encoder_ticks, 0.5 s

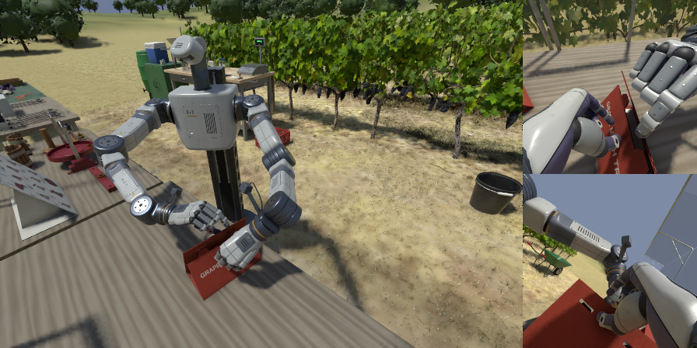R joints 84 9 -102 57 23 34 65, 652 178 134, 15 77 -62, 11 61 79, 17, tips 15 24 125, 15 69 125, 7 44 74, -10 40 66, -21 39 60. L joints 69 22 -31 38 83 -85 -21, 700 192 81, -36 -45 -82, -81 59 3, 8, tips 15 -30 125, 15 -63 126, 6 -44 74, -10 -40 66, -21 -39 60. Torso joints 595. Base. Camera 1127 349 612, -84 -8 -53, -7 100 -5
2999,2146,882,2692,2308,2430,2782,17,15,24,125,15,69,125,7,44,74,-10,40,66,-21,39,60,2829,2293,1694,2477,2991,1076,1809,8,15,-30,125,15,-63,126,6,-44,74,-10,-40,66,-21,-39,60,595,0,0,2048

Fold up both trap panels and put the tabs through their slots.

2993,2121,879,2649,2306,2447,2788,17,15,24,124,15,69,125,6,43,73,-10,40,66,-21,39,59,2826,2293,1694,2479,2991,1077,1810,9,16,-30,125,15,-63,125,6,-43,74,-10,-40,66,-21,-39,60,595,0,0,2048
